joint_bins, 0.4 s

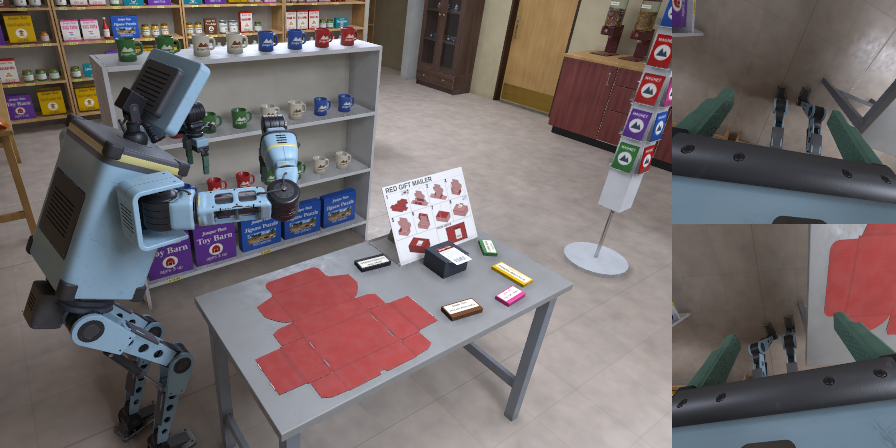R joints 116 33 -63 98 92 -115 65, 504 -173 306, 0 0 -100, 0 -100 0, 110. L joints 110 39 -58 123 -80 116 -95, 398 169 288, 0 0 -100, 0 -100 0, 110. Torso joints 390. Base. Camera -397 -1419 1014, 61 63 -49, 73 -68 4

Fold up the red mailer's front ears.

128 128 128 128 128 128 128 255 128 128 128 128 128 128 128 255 128 133 131 124
